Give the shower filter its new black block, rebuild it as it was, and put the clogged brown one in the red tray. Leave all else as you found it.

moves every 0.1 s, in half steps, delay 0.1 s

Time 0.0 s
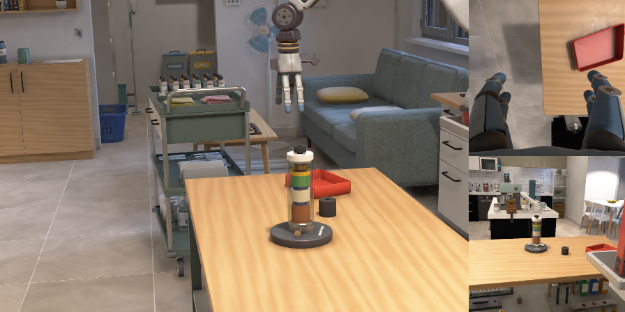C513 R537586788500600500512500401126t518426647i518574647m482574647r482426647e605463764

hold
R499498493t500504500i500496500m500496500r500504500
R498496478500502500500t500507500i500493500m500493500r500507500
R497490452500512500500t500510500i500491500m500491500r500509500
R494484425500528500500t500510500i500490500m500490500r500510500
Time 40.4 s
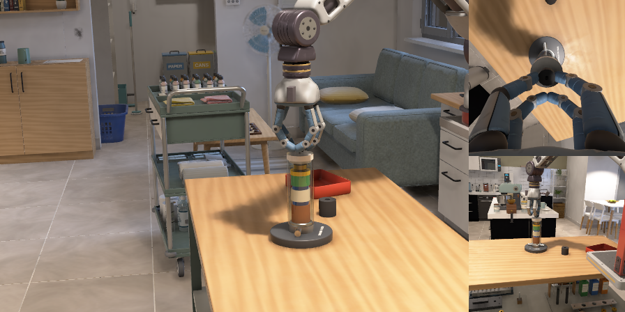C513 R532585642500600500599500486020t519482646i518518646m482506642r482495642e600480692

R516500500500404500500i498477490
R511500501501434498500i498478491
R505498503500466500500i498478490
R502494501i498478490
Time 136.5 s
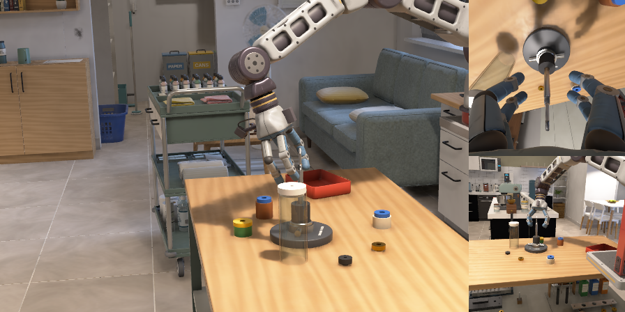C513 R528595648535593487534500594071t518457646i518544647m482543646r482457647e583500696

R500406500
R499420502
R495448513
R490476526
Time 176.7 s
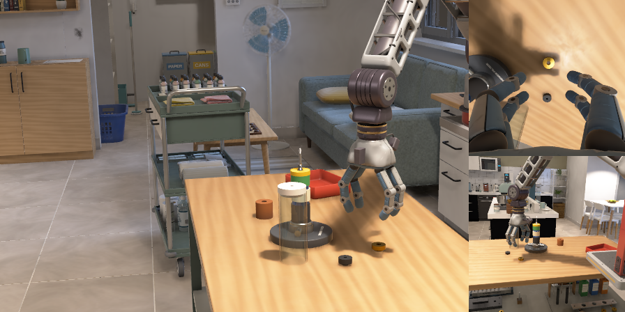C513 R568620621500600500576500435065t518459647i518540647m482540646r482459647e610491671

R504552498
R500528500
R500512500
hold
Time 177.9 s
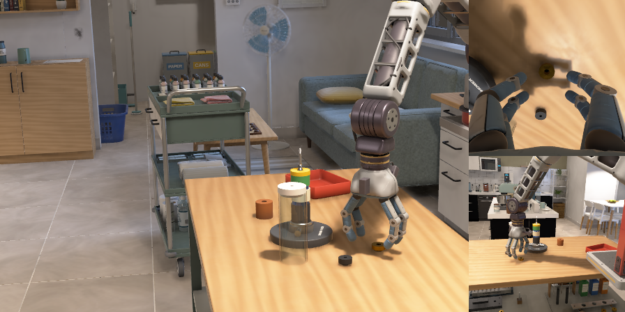C513 R568630621500600500579500438059t518463647i518538647m482537646r482462647e608496668

R499526502t500511500i500489500m500489500r500511500
R499524502t500511500i500488500m500488500r500512500
R499518502t500511500i500488500m500488500r500512500
Rt500511500i500488500m500488500r500512500
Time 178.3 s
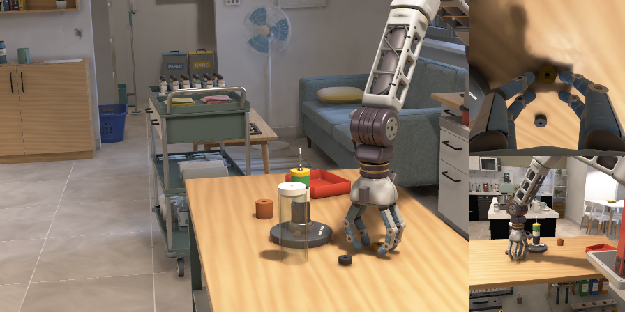C513 R568635621500600500579500438031t518477647i518524647m482524647r482476647e607499667

Rt500506500i500494500m500495500r500505500
Rt500501499i500499499m500495500r500505500
Rt500505498i500492498m500496499r500504499
Rt500510496i500485495m500489496r500511496
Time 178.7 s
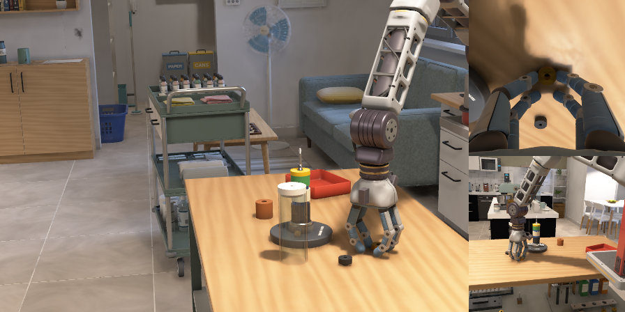C513 R568635621500600500579500438025t518480647i518521647m482516646r482483647e606499667

Rt500515495i500479492m500484493r500516493
Rt500515494
Ri500479492
hold
hold
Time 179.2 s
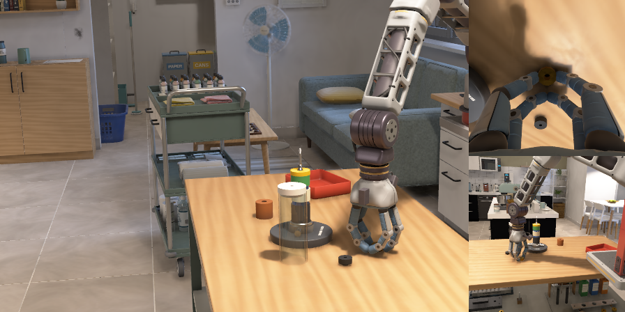C513 R568635621500600500579500438022t518482647i518520647m482506642r482494642e607499667

R501488498
R500470500500498500500
R499440502500490500500
R494416503500480500500
R484394507500466500500
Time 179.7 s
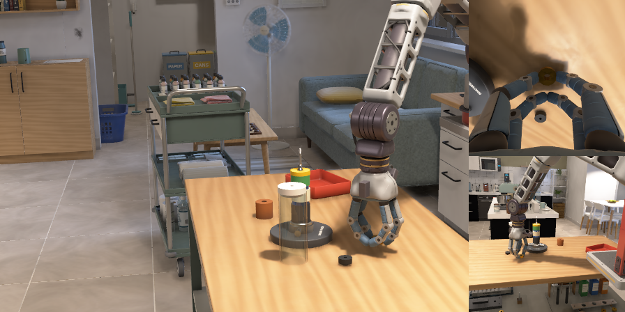C513 R568627621500600500581500442022t518482647i518520647m482506642r482494642e609492670

R476388514500454500500
R467388522500448500500
R457394526500446500500
R447400532503446499500
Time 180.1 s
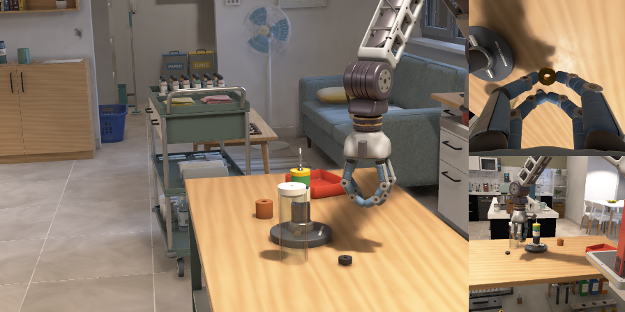C513 R563605624500600499595500470022t518482647i518520647m482506642r482494642e611480679

R442406536503446499500
R435414541500448500500
R430422545500448500500
R424434549500448500500
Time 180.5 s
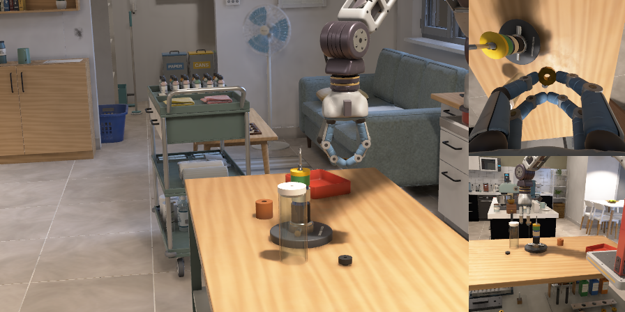C513 R551587632500600500600500506022t518482647i518520647m482506642r482494642e609474688

R424446549500452500500
R434472543500466500500
R450496531502480501500
R470512515
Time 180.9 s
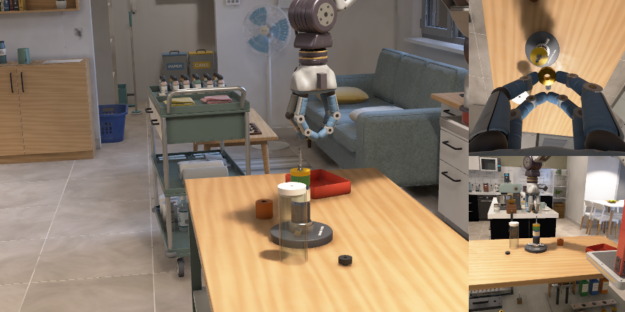C513 R537578641500600500594500534022t518482647i518520647m482506642r482494642e604475693

R487518506
R497516501500500500500
R499510502
hold
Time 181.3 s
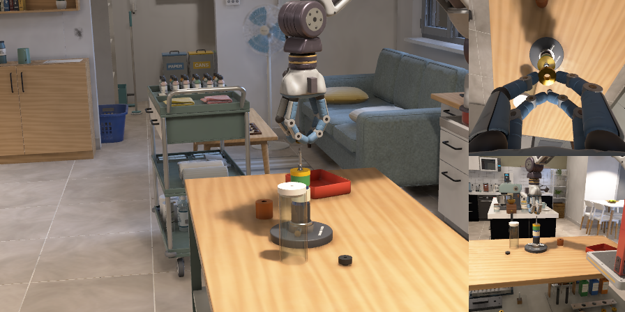C513 R534581642500600500593500536022t518482647i518520647m482506642r482494642e602477692

hold
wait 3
R501510498
R501522498
R501536498
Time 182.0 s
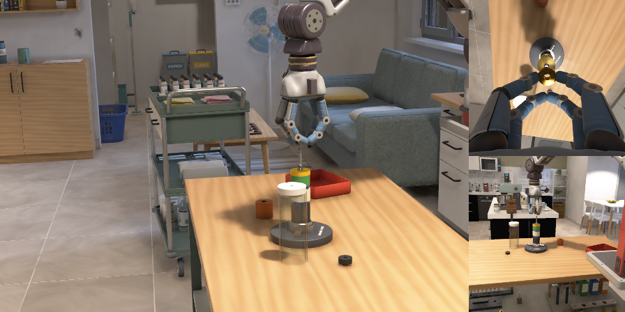C513 R534582642500600500593500536022t518482647i518520647m482506642r482494642e602478692

R498544499
R498544499
R500534500
R502522501
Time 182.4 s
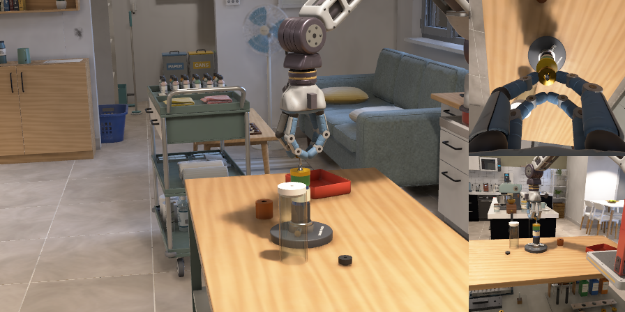C513 R534590642500600500593500536022t518482647i518520647m482506642r482494642e600481690

R500518500
R500510500
hold
hold
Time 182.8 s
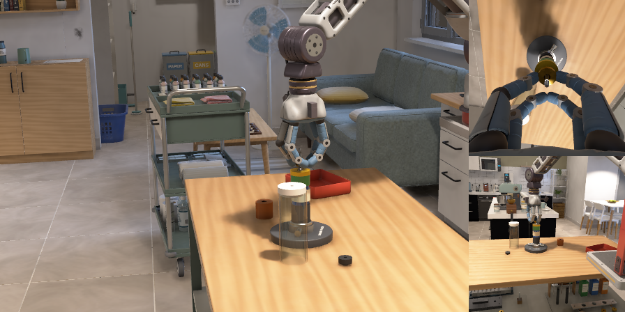C513 R534594642500600500593500536022t518482647i518520647m482506642r482494642e599482690

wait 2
R500502500t500517494i500475490m500491496r500509496
R500506500t500517493i500474488r500510495
R500508500m500490495
R498506499500502500500i500474489
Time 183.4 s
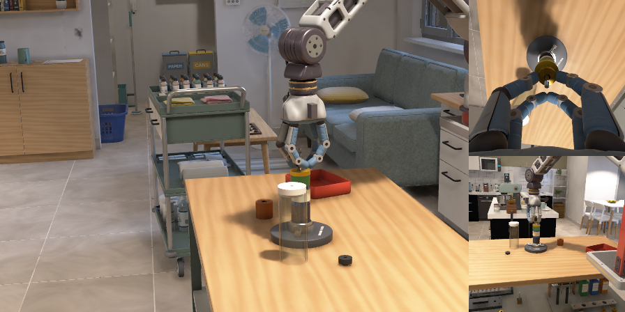C513 R534594642500600500593500536022t518482647i518520647m482506642r482494642e599483690

R498504499500512500500t500518493
R497502498500528500500
R489502499500566500500
R484502500500602500500
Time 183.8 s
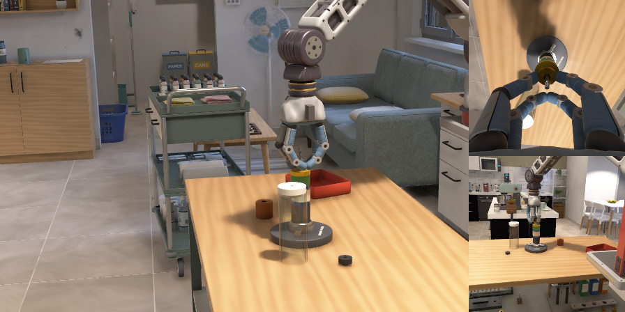C513 R533595642500600500599500516022t518482647i518520647m482506642r482494642e598483690

R482502503500622500500
R483502506500626500500
R484502512500628500500
R488502514500628500500
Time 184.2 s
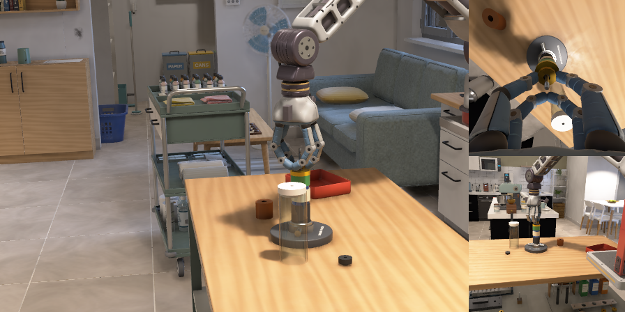C513 R529595643500600500577500436022t518482647i518519647m482506642r482494642e596485690

R491502516500628500500
R495502518500628500500
R500502521500628500500
R503502520499628502500
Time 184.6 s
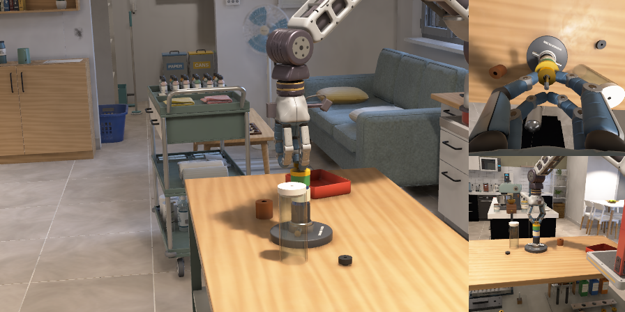C513 R528595647500600500499500400022t518482647i518519647m482506642r482494642e595485692

R508502518499628502500
R512502516500628500500
R516502512500628500500
R518502508500628500500
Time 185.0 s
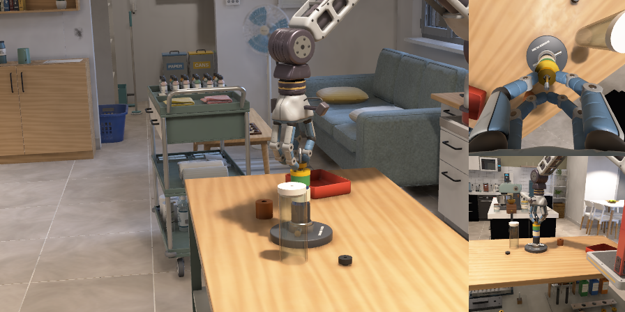C513 R529595650500600500422500437022t518482647i518519647m482506642r482494642e596482694

R520502505500626500500
R521502500500626500500
R521502496499628502500
R521502491499628502500
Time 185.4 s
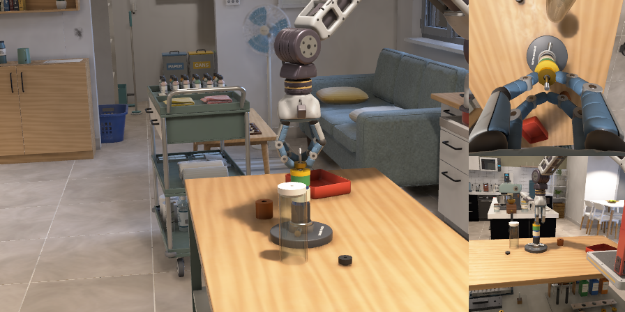C513 R533595651500600500402500520022t518482647i518519647m482506642r482494642e599479694

R519502488500628500500
R514502483500628500500
R511502481500628500500
R507502479500628500500
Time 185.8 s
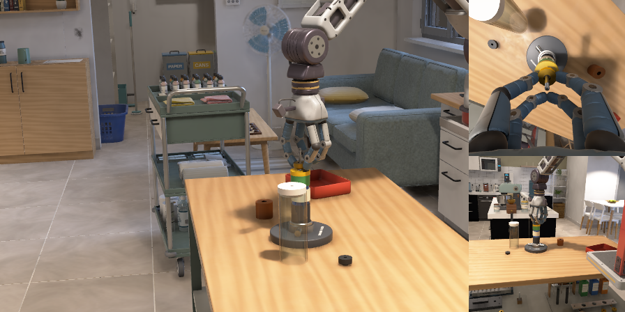C513 R537595649500600500453500588022t518482647i518520647m482506642r482494642e600478693

R503502479500626500500
R498502478500626500500
R494502478500628500500
R490502481500620500500
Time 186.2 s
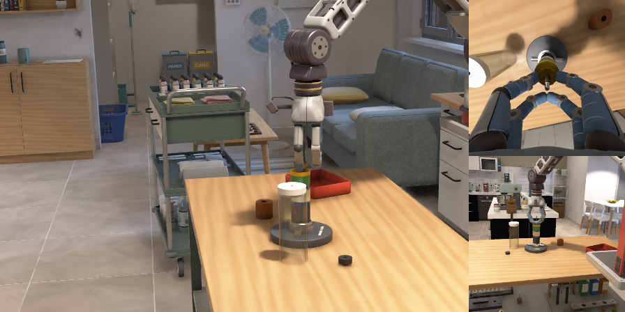C513 R537595645500600500538500592022t518482647i518520647m482506642r482494642e600480691

R494502487500578500500
R497502494500534500500
hold
Ri499475490m500491496
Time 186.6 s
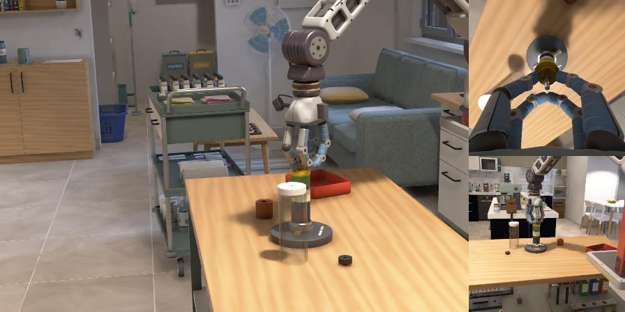C513 R536595643500600500568500573022t518482647i518520647m482506642r482494642e600481690

hold
R500502500t500509497i499487496m500495498r500505498
R500502500500496500500t500499500i500499500m500499500r500501500
Ri500501500m500501500r500499500
R500502500500496500500
R502502501500490500500t500499500m500501500r500499500
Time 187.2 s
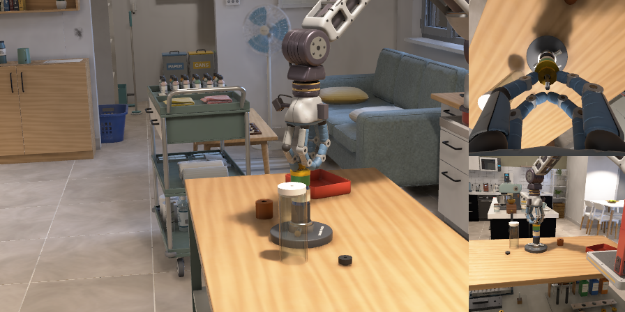C513 R536595643500600500567500574026t518481647i518522647m482507643r482493643e600481690

R502500504500480500500i500500499r500499500
R504500505498460499500t500495499i500504499m500505500r500495500
R504500509498434499500t500491499i500508499m500514502r500486502
R504500514500410500500i500509500m500518503r500483503
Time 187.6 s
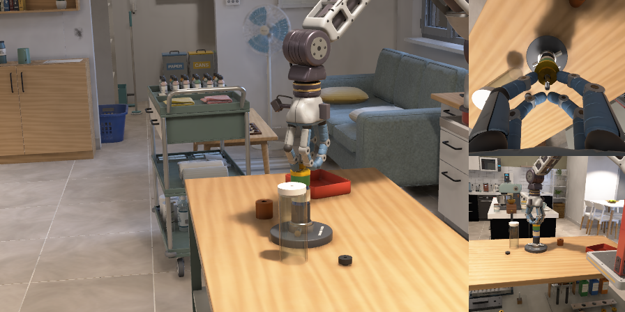C513 R536595644500600500551500586031t518477647i518524646m482510643r482490643e600481691

R504498516500392500500t500496500i500505500m500515503r500486503
R502498517500382500500i500501500m500509502r500491502
R498500520500378500500i500498500
R494500519500376500500
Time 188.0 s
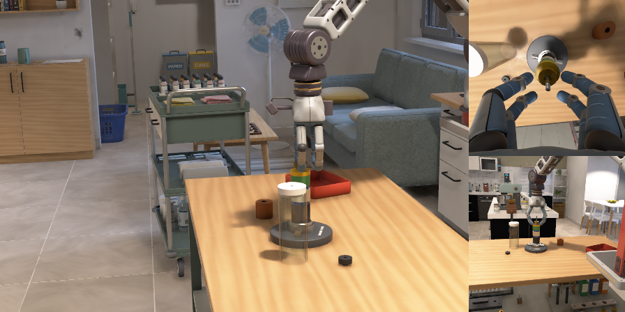C513 R537595647500600500479500598043t518471646i518530646m482527646r482473646e600479693

R490500517500376500500m500502500
R486500513500376500500
R483500509500378500500
R483500506500378500500
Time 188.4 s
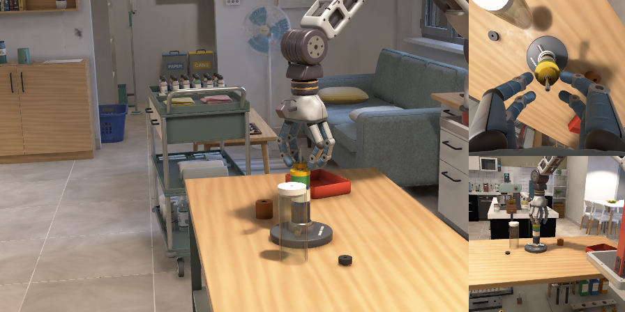C513 R535595650500600500412500548041t518471646i518529646m482528646r482472646e599479694

R482498503500378500500r500499500
R482500499500376500500
R480500495500376500500
R483500490500376500500
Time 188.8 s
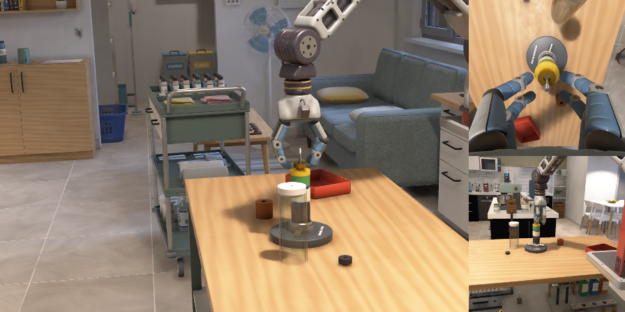C513 R531595651500600500406500466041t518471646i518528646m482529646r482472646e597481694

R485500489500378500500
R490500485500378500500
R491500483500376500500
R495500481500376500500
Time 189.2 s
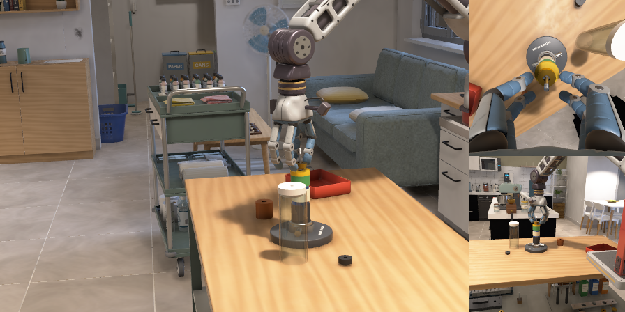C513 R528595648500600500463500407041t518471646i518528646m482529646r482472646e596484693

R499500481500376500500
R505500480500378500500
R508500482500378500500
R511500485500376500500
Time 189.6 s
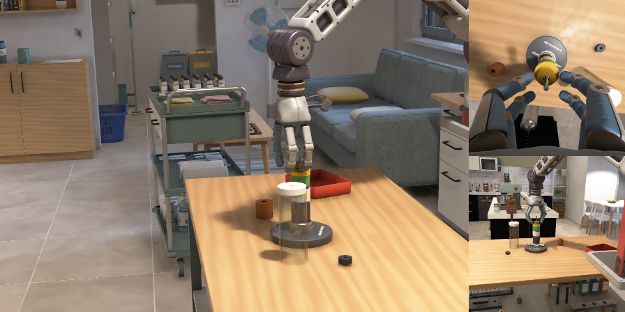C513 R528595644500600500546500411041t518471646i518528646m482529646r482472646e596485691

R513500489500376500500
R517498491500376500500
R517498494500378500500
R515500497500402500500
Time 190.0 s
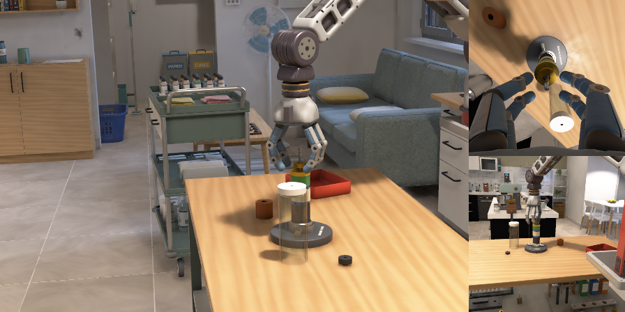C513 R531595642500600500597500476041t518471646i518528646m482529646r482472646e598484690

R509500500500448500500
R503500499
hold
hold
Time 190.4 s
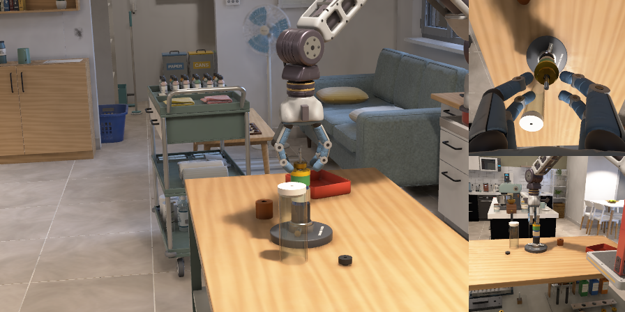C513 R533595642500600500600500510041t518471646i518528646m482529646r482472646e598484690

Rt500501500i500499500m500499500r500501500
R499502502500502500500t500505500i500495500m500496500r500505500
Rt500508500i500492500m500492500r500508500
R499502502500504500500t500510500i500490500m500490500r500510500
R498500499t500504500i500496500m500495500r500504500
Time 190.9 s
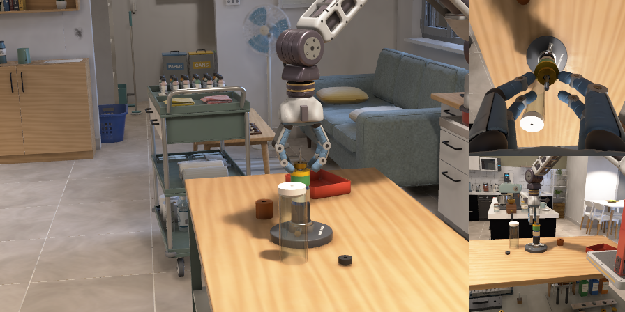C513 R533595642500600500600500509030t518477646i518523646m482524646r482477646e598484690

R498500499500504500500t500504499i500493498m500494498r500506498
R498500499500508500500t500509496i500485494m500488495r500513495
R498500499500516500500t500515494i500477490m500480492r500520491
R496500500500536500500i500478491m500484494r500516493
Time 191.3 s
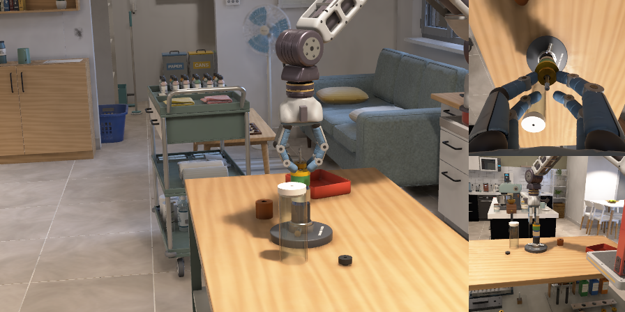C513 R532595642500600500600500504023t518481646i518520646m482513643r482488643e598484690

R490498501500560500500t500516494i500476491m500489496r500511496
R486498504500588500500i500477491r500508498
R484500507500610500500
R485500510500622500500
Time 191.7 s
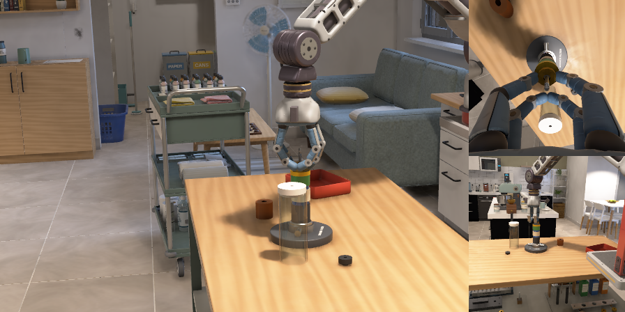C513 R530595642500600500591500458022t518481646i518519646m482506642r482495641e597485690

R488500514500626500500
R491500516500626500500
R495500518500628500500
R499500518500628500500
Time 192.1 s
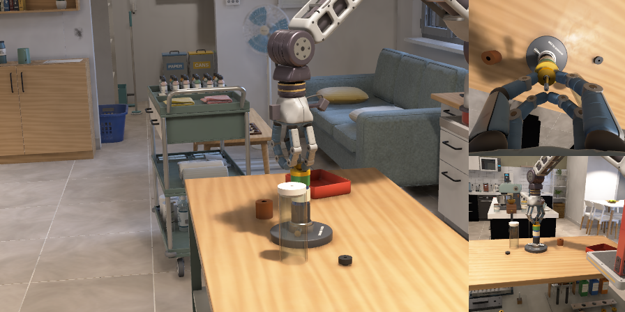C513 R528595645500600500527500404022t518481646i518519646m482506642r482495642e595485692

R503500518500626500500
R507500516500626500500
R510500515500626500500
R514500512500626500500
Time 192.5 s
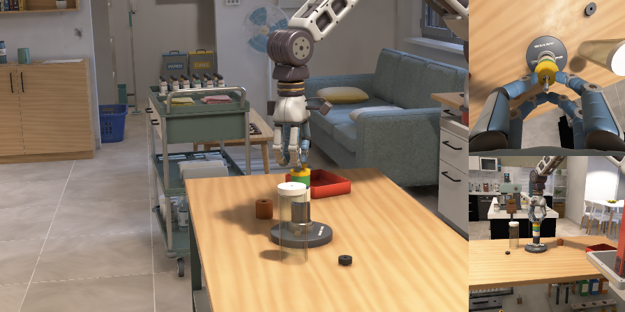C513 R529595649500600500443500418022t518481646i518519646m482506642r482495642e596483694

R517500510500626500500
R519500504500626500500
R519500499500626500500
R519500495500626500500
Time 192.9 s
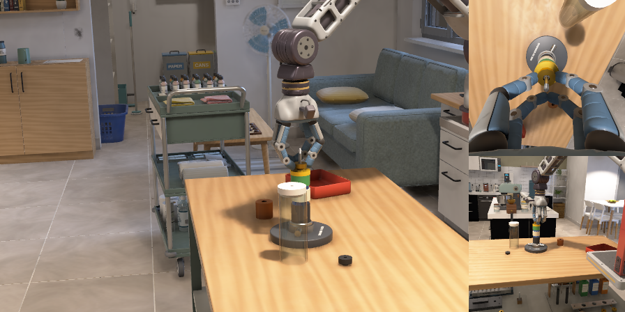C513 R532595651500600500401500490022t518481646i518519646m482506642r482495642e598480694

R518500492500626500500
R516500488500626500500
R513500485500626500500
R511500481500626500500
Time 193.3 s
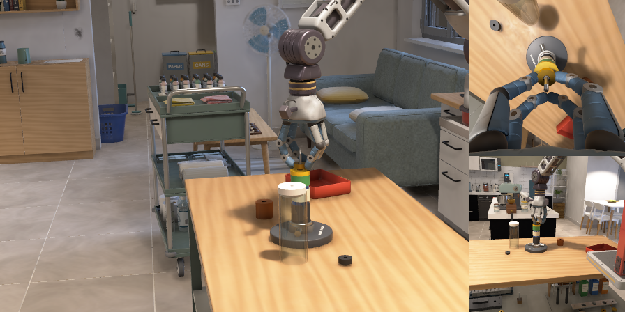C513 R535595650501600500428500569022t518481646i518519646m482506642r482495642e599479694

R507500479501626503500
R503500479502626501500
R498500478500626500500
R493500480500626500500
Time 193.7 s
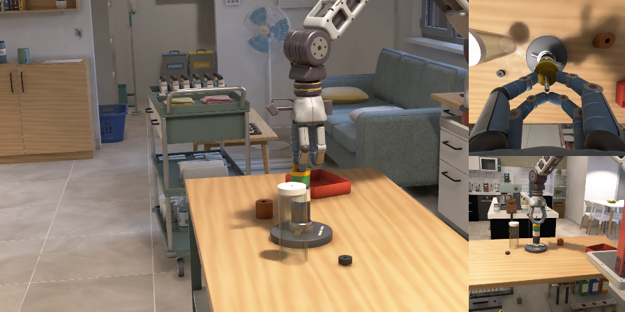C513 R537595646500600500507500600022t518482646i518519646m482506642r482495642e600480691

R492500482499618502500
R493500489500578500500
R496500495
R498500499500506500500
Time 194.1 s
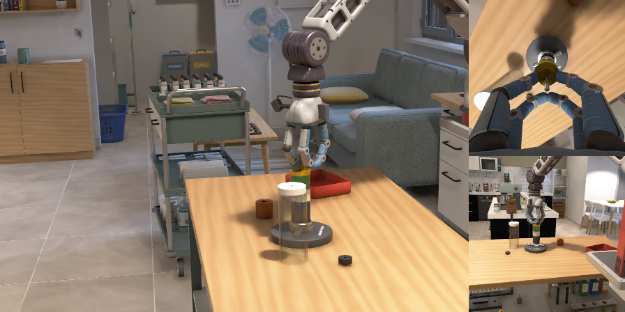C513 R536595643500600500567500574022t518482646i518520646m482506642r482495642e599482690

hold
hold
R498500499500498500500t500508497i499488496m500496498r500504498
Rt500499500i500499500m500499500r500501500
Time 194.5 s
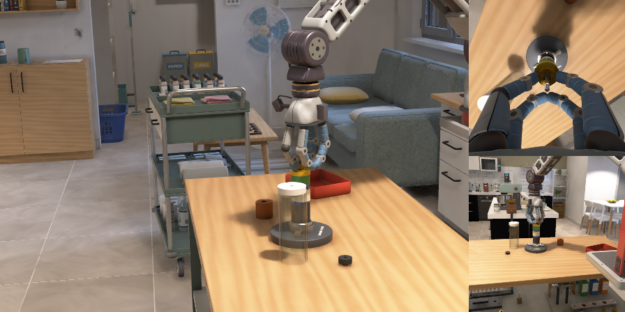C513 R536595643500600500567500574022t518482646i518520646m482507642r482495642e599481690

R500500500500496500500i500501500m500501500r500499500
R500500500500494500500t500499500
R502500501500486500500t500499500m500501500r500499500
R502500504500474500500t500499500i500500499m500501500r500499500
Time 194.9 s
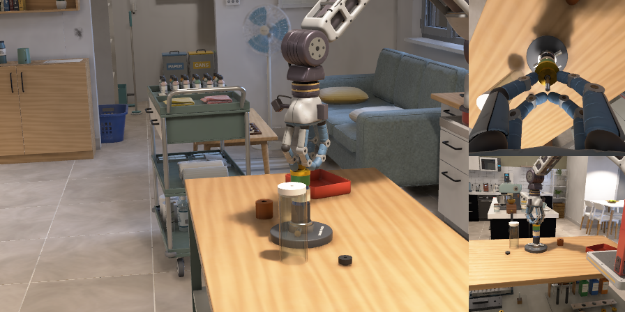C513 R536595643500600500564500577027t518480646i518522647m482508642r482493642e599481690

R505500507500448500500t500495500i500504500m500505501r500495501
R505500512500422500500t500492500i500508500m500514503r500484503
R505500515500398500500i500508500m500516503r500482503
R503500518500384500500i500504500m500514503r500485503
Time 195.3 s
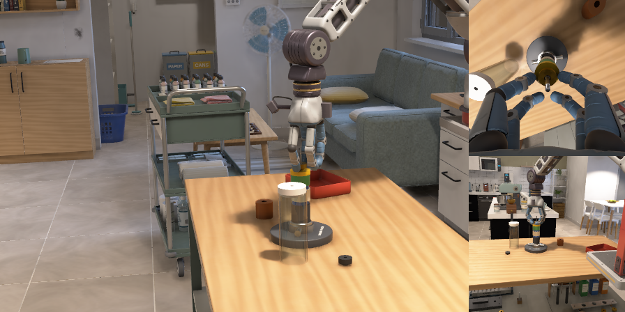C513 R537595645500600500520500598040t518473646i518529647m482519645r482481645e600480691

R499500518500378500500t501499500i500499500
R496500519500376500500i500498500m500504501r500496501
R491500516500374500500i500499500m500502500
R488500514500374500500r500498500
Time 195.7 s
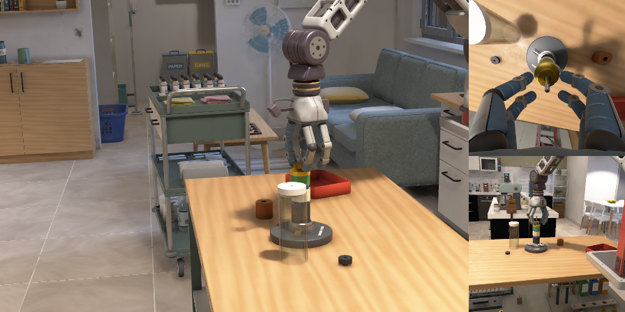C513 R536595649500600500439500579041t519472646i518529647m482527646r482473646e600479693

R484500512500376500500m500501500
R483500509500376500500
R481500505500374500500
R481500501500374500500
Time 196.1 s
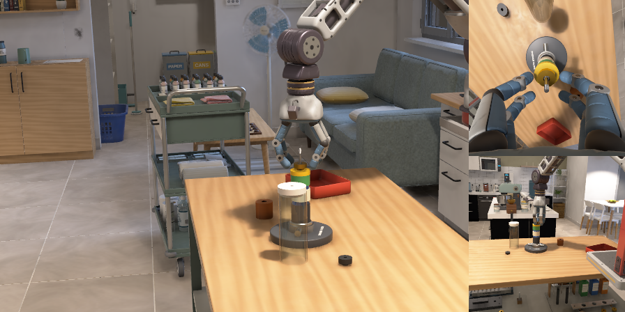C513 R532595651500600500400500505041t519472646i518529647m482528646r482471646e598480694

R481500496500374500500
R484500491500376500500
R486500488500376500500
R487498486500374500500
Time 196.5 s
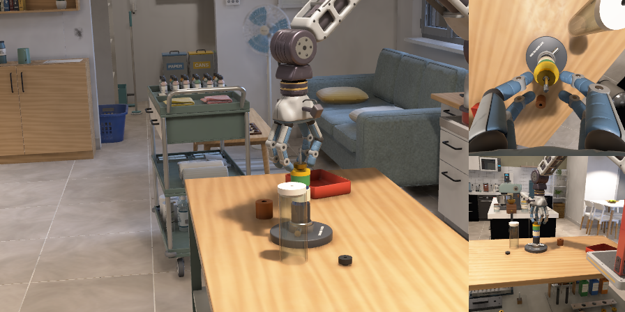C513 R529595649500600500431500428041t519472646i518529647m482528646r482471646e596483694

R491500483500374500500
R494502483500374500500
R499500481500376500500
R504498481500376500500
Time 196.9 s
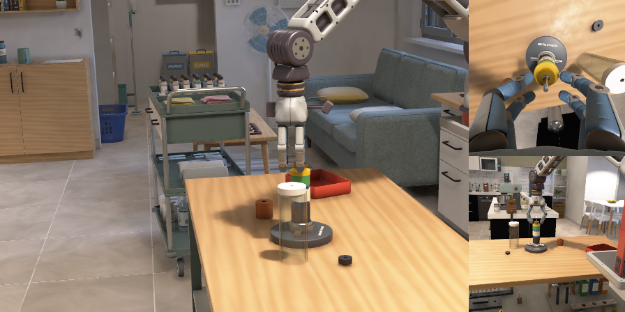C513 R528595646500600500511500401041t519472646i518529647m482528646r482471646e595485692

R508498482500376500500
R509500484500382500500
R505500491500422500500
R502500497
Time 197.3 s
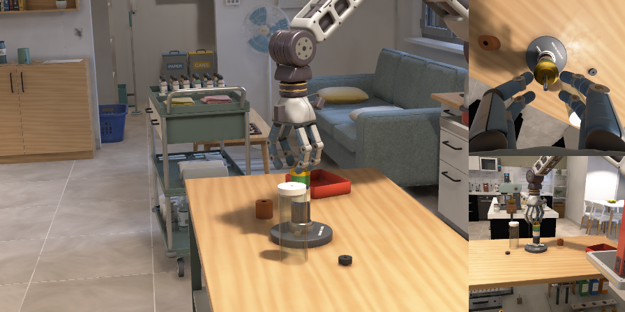C513 R529595643500600500576500435041t519472646i518529647m482528646r482471646e596485690

hold
hold
Rt500503500i500497500m500497500r500503500
R497502501t500506500i500493500m500494500r500506500
R497502501500502500500t500509500i500490500m500491500r500509500
